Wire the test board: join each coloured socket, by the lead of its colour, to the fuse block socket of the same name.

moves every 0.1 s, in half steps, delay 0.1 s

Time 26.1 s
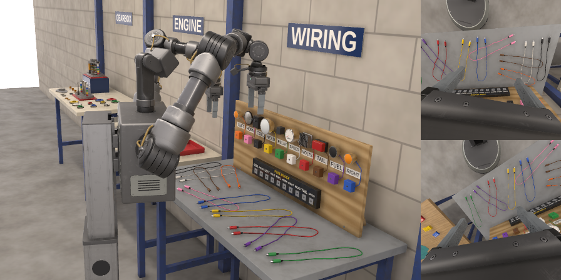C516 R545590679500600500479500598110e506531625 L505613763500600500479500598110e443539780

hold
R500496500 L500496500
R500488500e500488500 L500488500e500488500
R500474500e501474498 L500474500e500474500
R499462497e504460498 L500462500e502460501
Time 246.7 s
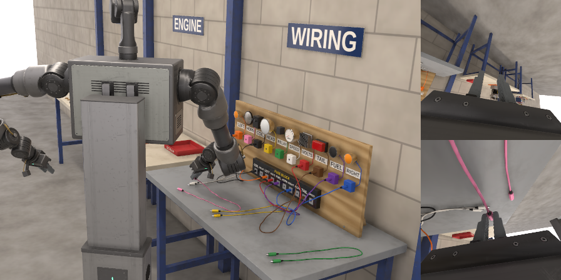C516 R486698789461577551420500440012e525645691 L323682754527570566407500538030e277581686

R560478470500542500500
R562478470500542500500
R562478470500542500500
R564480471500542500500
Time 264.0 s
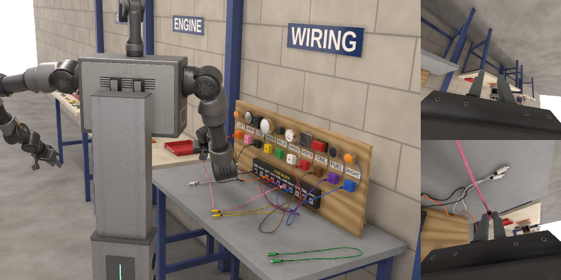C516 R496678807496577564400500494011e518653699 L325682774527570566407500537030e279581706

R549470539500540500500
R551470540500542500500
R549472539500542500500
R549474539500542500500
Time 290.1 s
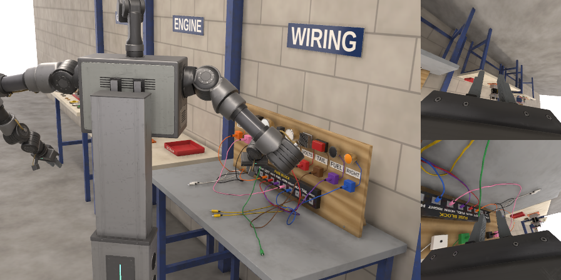C516 R551670748499570572400500499024e568619636 L325682774527570566407500537030e279581706

R506470611500532500500
R497474610500534500500
R482476608501536498500
R471476606500538500500
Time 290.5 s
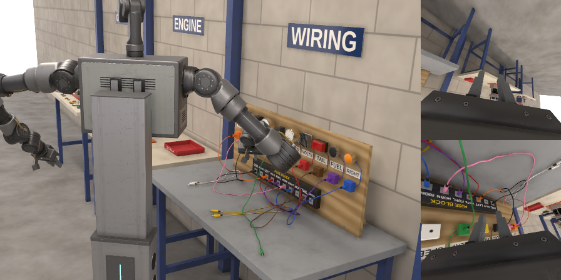C516 R552664770515570570402500521024e569627661 L325682774527571566407500537030e279581706

R460476602500540500500
R454476601497540501500
R449480600497540501500
R452484600496540502500
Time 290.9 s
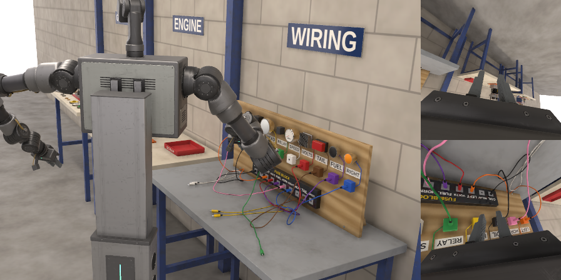C516 R545659790533570564411501546024e555639691 L325682774527571566407500537030e279581706

R462488598496540502500
R466490601495540504500
R468494604495540504500
R470498605496538507500
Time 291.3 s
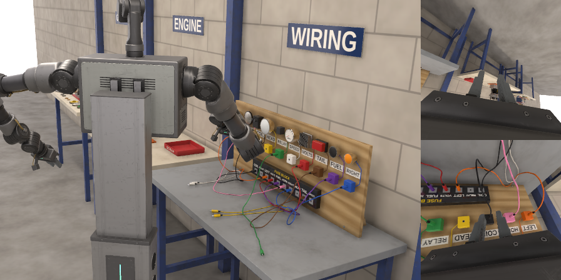C516 R537657810548572550427501568024e543634718 L325682774527571566407500537030e279581706

R477500601496536507500
R488500591498530508500
R508502577499522506500
R529504561500514504500
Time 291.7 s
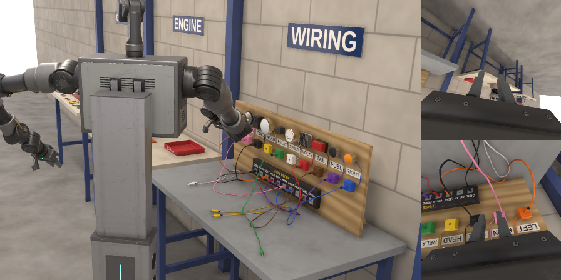C516 R532656830556575535446501584024e531620741 L325682774527571566407500537030e279581706

R543506545500508504500
R546506532501502503500
R537504520
R525502513
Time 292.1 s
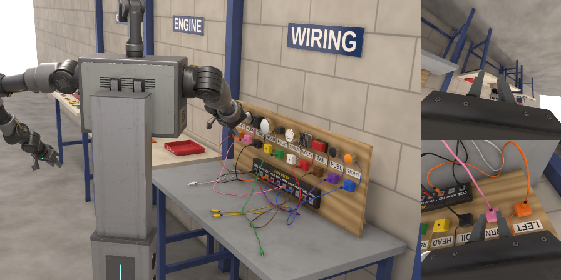C516 R539657840557577530452500588024e527609750 L325682774527571566407500537030e279581706

R511502504
hold
R500500500
hold
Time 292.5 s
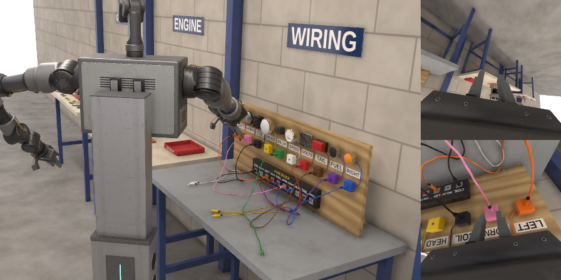C516 R542657842556577531452500588024e528607751 L325682774527570566407500537030e279581706

hold
R500504500
R498510499
R498520496
R498528496
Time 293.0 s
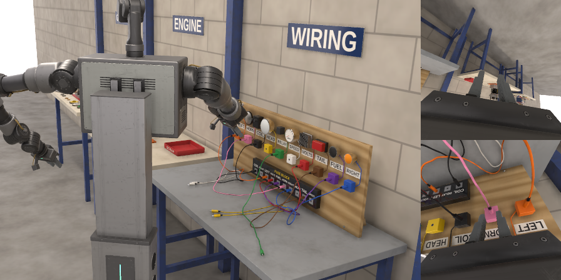C516 R542658842556577531452500588024e528608751 L325682774527570566407500537030e279581706

R498534499
R500534500
R500526500
R501516498
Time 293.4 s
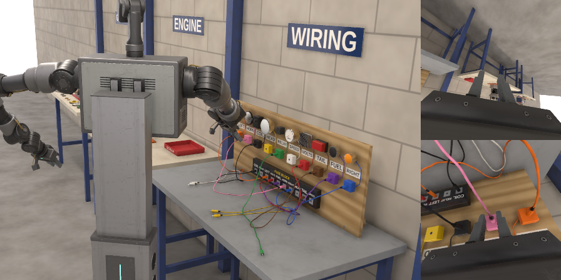C516 R542665842556577531452500588024e526609750 L325682774527570566407500537030e279581706

R500508500
hold
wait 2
R500500500500500500476
hold
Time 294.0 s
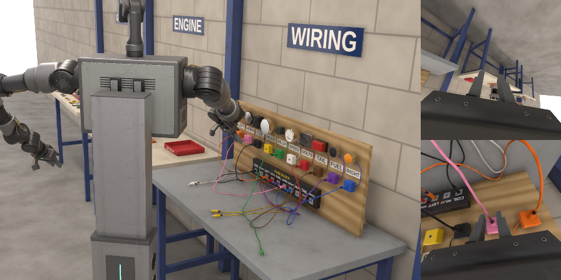C516 R542666842556577531452500588024e525609751 L325682774527570566407500537030e279581706

hold
hold
hold
hold
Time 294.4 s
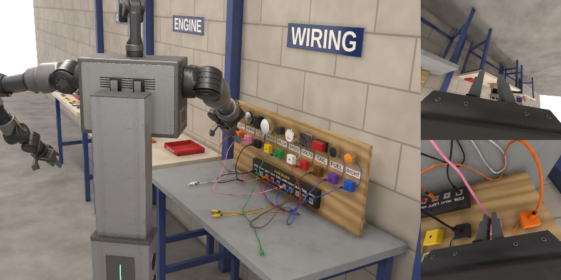C516 R542666841556577531452500588005e525609751 L325682774527570566407500537030e279581706

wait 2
R503498502
R507498504
R513498505
R520498510
R527498514
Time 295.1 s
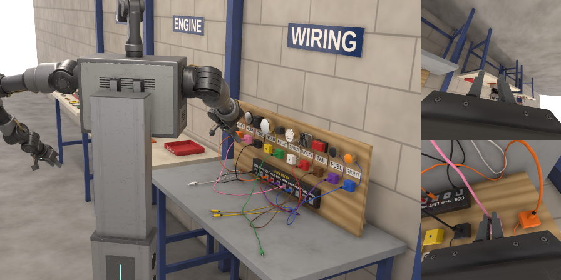C516 R542666841556577531452500587005e525609751 L325682774527570566407500537030e279581705

R532498517
R535500516
R539500516 L509498505
hold
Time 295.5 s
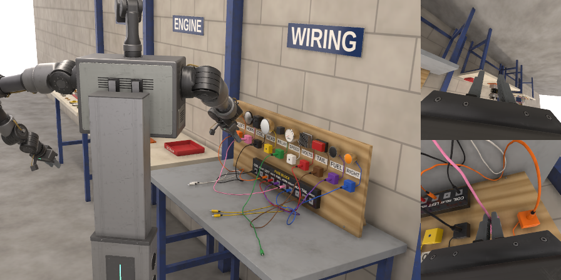C516 R542666842555578530451501587005e524607752 L324682773527570566407500537030e279581705

L510498506
hold
hold
hold
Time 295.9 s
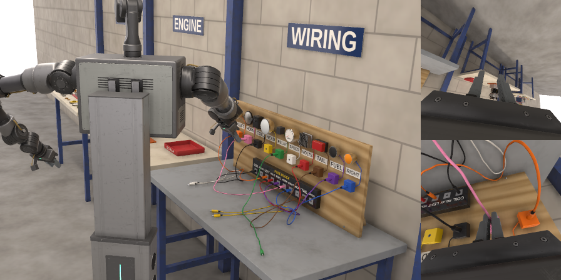C516 R542666842555578530451501587005e524607752 L324682773527570566407500537030e279581705

R522502506e514498497
R508502498
R505502496 L505498503
R505502496
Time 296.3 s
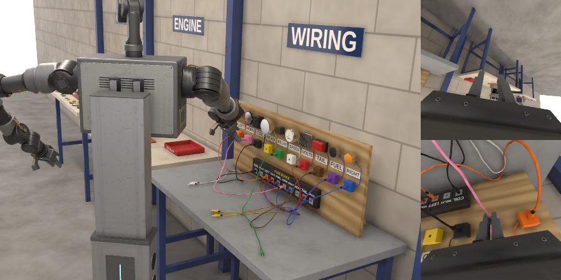C516 R542666842556577531452500588006e525608751 L325682775527570566407500538030e279581706

L498500496
R505498499
R503498499
hold
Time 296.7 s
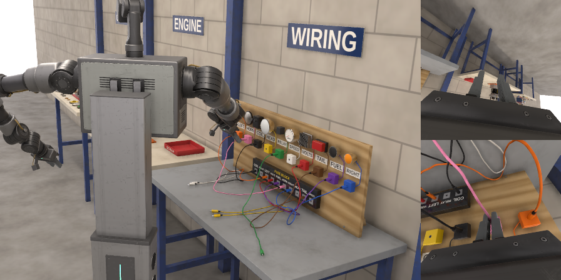C516 R542666842556577531452500588005e526608751 L325682774527570566407500538030e279581706

R503500499
R503502499
R504506498
R504508498
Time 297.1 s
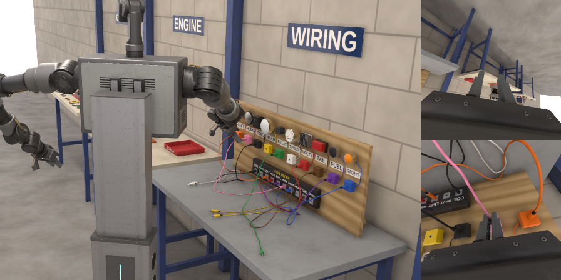C516 R542666842556576531452500588005e525608751 L325682774527570566407500538030e279581706

R504508498
hold
hold
hold
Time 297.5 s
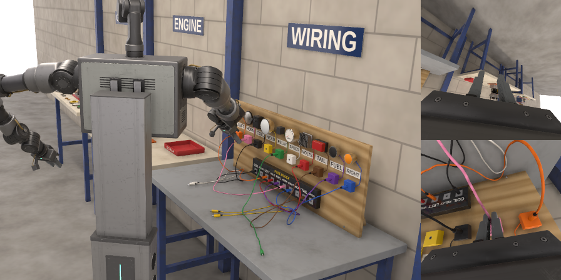C516 R542667841556576531452500588005e525609751 L325682774527570566407500537030e279581705

R503502499500500500517
hold
hold
hold
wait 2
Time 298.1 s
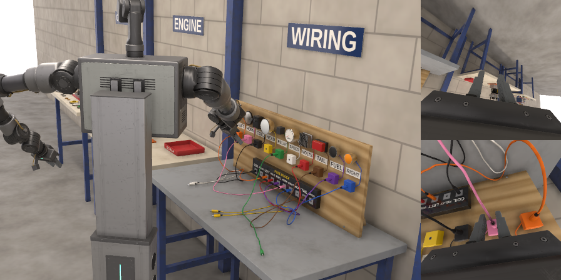C516 R542668841556576531452500588022e526609751 L325682774527571566407500538030e279581706

hold
hold
hold
R505496503
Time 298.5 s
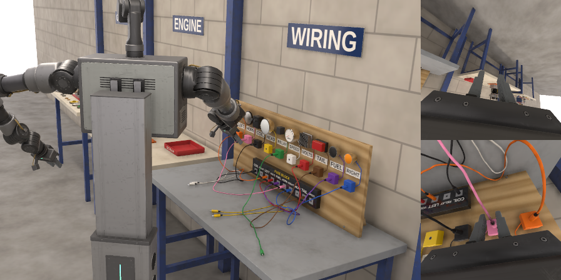C516 R542667841556576531452500588022e526609751 L325682774527570566407500538030e279581706

R512492507
R521486512
R524484514
R522484513
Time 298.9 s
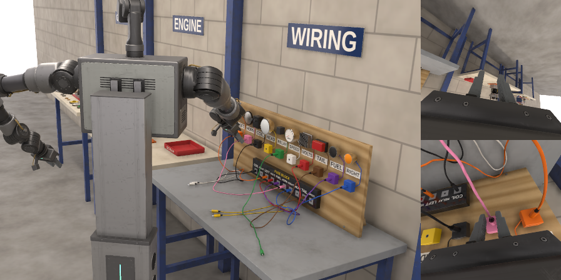C516 R545666843556576531452500588022e525607752 L325682774527570566407500537030e279581706

R517490510
R510494506
R503498502
hold
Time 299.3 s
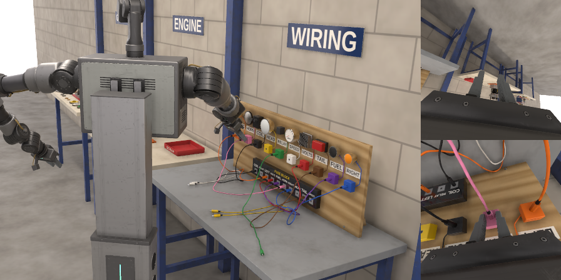C516 R548664845556576531452500588022e525604753 L325682774527570566407500537030e279581705

hold
R501500498500500500478
hold
hold
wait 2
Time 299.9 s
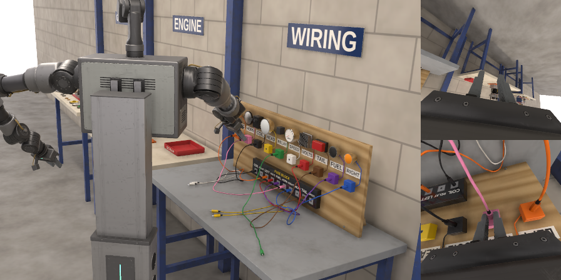C516 R548664845556576531452500587012e525604753 L325682774527570566407500537030e279581705

hold
R503500502
R507500504
R514500508
R521498512
R527498514
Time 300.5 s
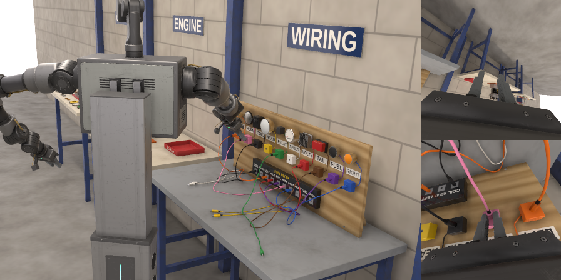C516 R548664845556577531451501587012e524603754 L325682774527570566407500537030e279581705

R528498515
hold
hold
hold
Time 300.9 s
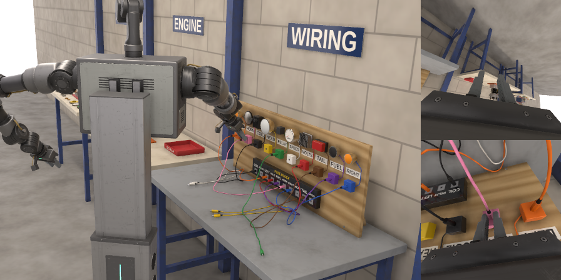C516 R549664845555578530451501587012e523601755 L324682773527570566407500537030e279581705

R510498506
R500500500
R498500499
R498500499503500499500
hold
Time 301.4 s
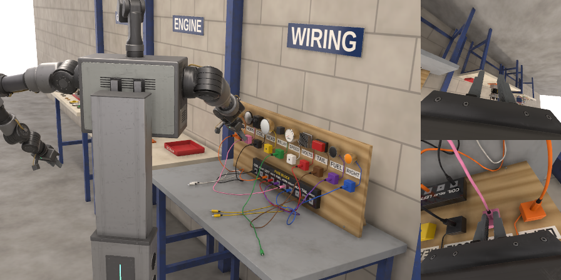C516 R549664845556577531452500588012e525604754 L325682774527571566407500538030e279581706

hold
hold
R499500497500500500518
hold
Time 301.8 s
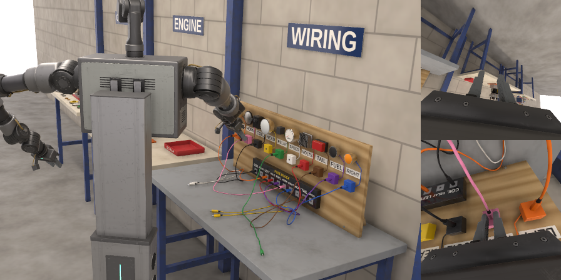C516 R549664845556576531452500588012e525604754 L325682774527571566407500538030e279581706

hold
hold
hold
hold
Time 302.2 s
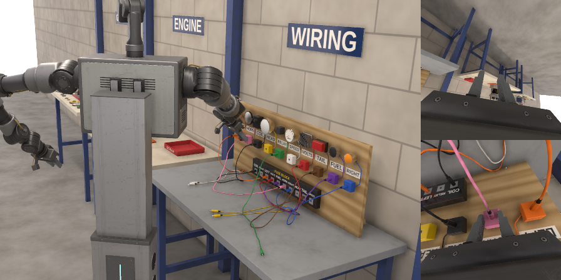C516 R548664845556576531452500588030e525604753 L325682774527570566407500537030e279581705

R498496499
R493490496
R483482490
R469470482
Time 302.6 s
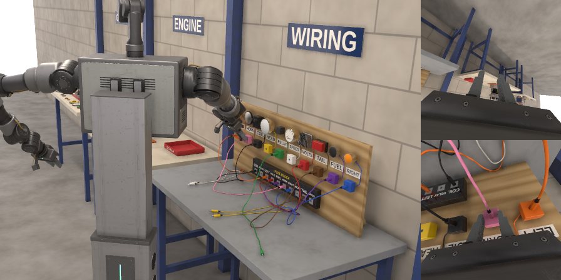C516 R547663844556576531452500588030e526604753 L325682774527571566407500537030e279581705

R456462472500496500500
R450460463498488499500
R452470455499480497500
R460480450500472496500
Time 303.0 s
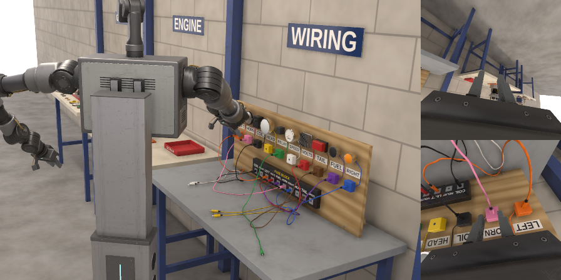C516 R539656839555576534447500585030e530610748 L325682774527571566407500538030e279581705

R467492446503464495500
R475498448504460493500
R480502448504458493500e541542436
R482504452503458495500e542532441
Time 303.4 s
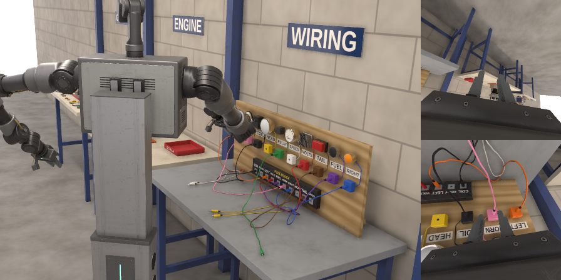C516 R532654829548573548428501570030e537622737 L325682774527570566407500538030e279581706

R485506451502458497500
R488508453502456497500
R492508455503456495500
R495506457505458496500
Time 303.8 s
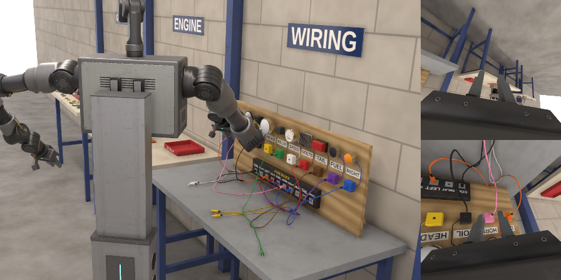C516 R529655819534571562411502547030e545628725 L325682774527570566407500538030e279581706

R496508456504458498500
R497510454503458499500
R496510451503456499500e574472435
R495510450503456499500e571468433
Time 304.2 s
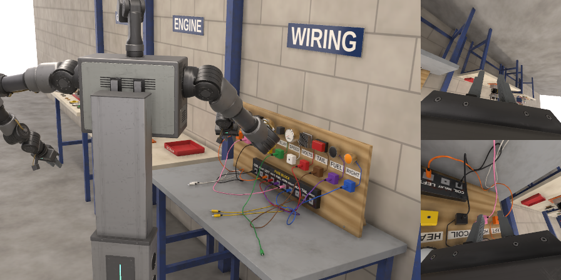C516 R529656811516569571402503520030e558626713 L325682774527570566407500538030e279581706

R494508448504458500500
R492508447504458500500
R490510443504456500500
R487510441503456499500
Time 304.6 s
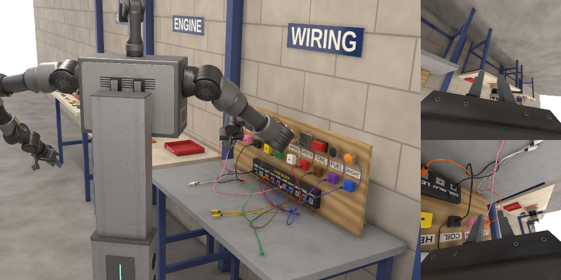C516 R527658800495567574400503491030e571620699 L325682774527570566407500538030e279581706

R485512435503458499500
R485512435503458499500
R487514432502458501500
R488514430502458501500
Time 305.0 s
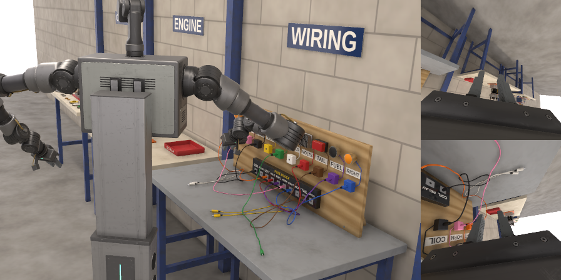C516 R524660788474565571407504463030e578614687 L325682774527570566407500538030e279581706

R487514429502458501500
R486514426502456501500
R488516423502456501500
R491516422501456503500
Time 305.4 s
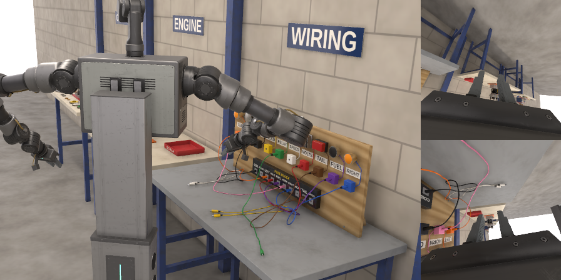C516 R522663773455564562422505438030e584607678 L325682774527570566407500538030e279581706

R493516421501458503500
R493516421500458500500
R495518418500458500500
R496518416500456500500
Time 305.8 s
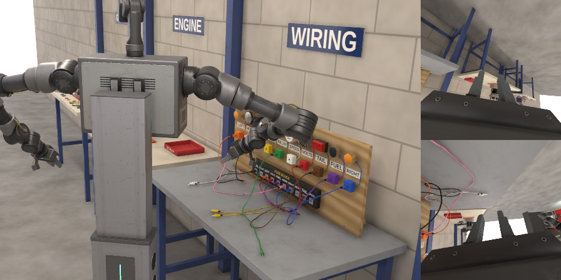C516 R520666758438564546443505418030e587600673 L325682774527570566407500538030e279581706

R499518416500458500500
R501518417498458499500
R502520415498456499500
R505520414498456499500
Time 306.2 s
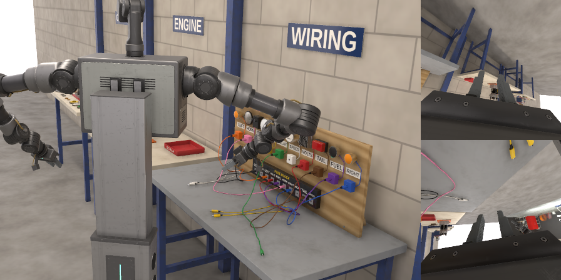C516 R520670741428564527468504405030e589595670 L325682774527570566407500538030e279581706

R506520413500456500500
R507520414498458499500
R510520413499458497500
R513520412499458497500
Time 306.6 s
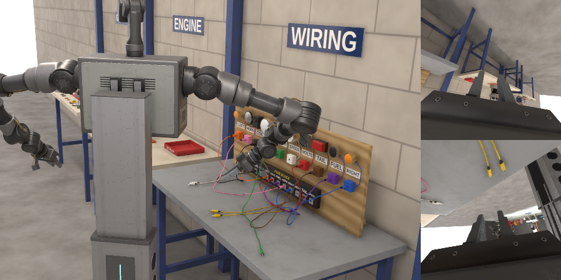C516 R521674724424564505497504400030e590593671 L325682774527570566407500537030e279581706

R513522412499456497500
R516524411499456497500
R517524413499456497500
R521522415499458497500
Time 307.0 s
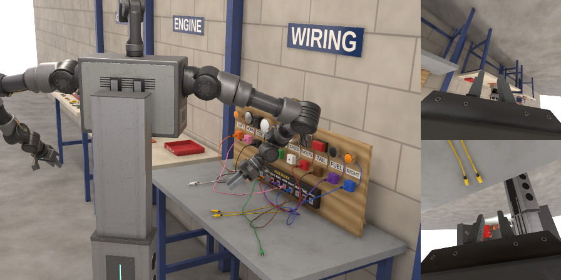C516 R524678707427566483526504404030e590593671 L325682774527570566407500537030e279581706

R521522415500458496500
R524524414500456496500
R524524417502456497500
R528524419502458497500
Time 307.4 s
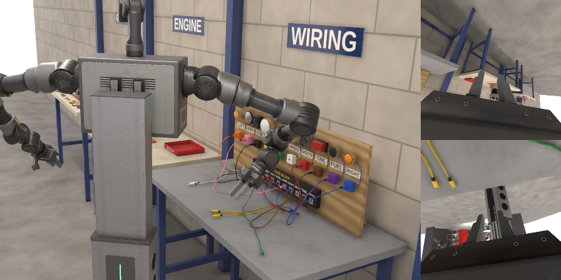C516 R528683690436567463553504415030e589595672 L325682774527570566407500537030e279581706

R530526418502458497500
R529526420500458496500
R531526421503458495500
R533524422503458495500
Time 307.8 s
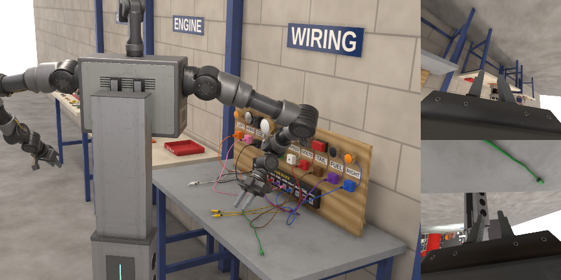C516 R534688674451569448575503434030e589597672 L325682774527570566407500537030e279581706

R535526423503458495500
R535526423503456495500
R535528426505456496500
R536528428505458496500
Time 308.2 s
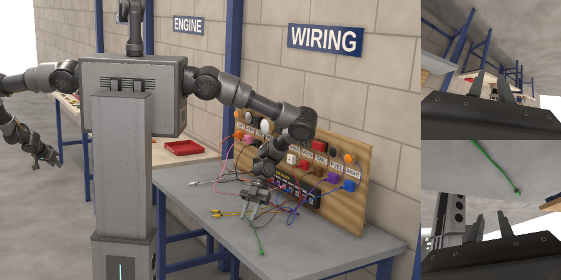C516 R541693659469572438591502458030e588599670 L325682774527570566407500537030e279581706

R537528431505458496500
R536528433505458496500
R534526436507460497500
R531524444505464499500
